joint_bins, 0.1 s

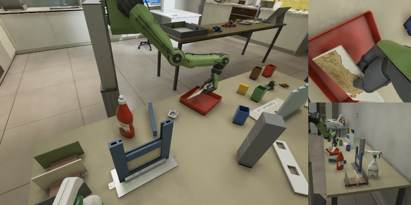R joints 37 13 54 -106 25, 494 -284 971, -71 24 -67, 48 -54 -70, 2, tips 15 38 124, 24 56 126, 5 54 125, -10 43 56. Torso joints 905. Base. Camera -22 -998 1517, 20 75 -63, 97 -24 1

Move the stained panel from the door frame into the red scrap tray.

131 128 117 134 129 0 128 128 128 128 128 128 128 128 128 128 128 128 128 128 128 128
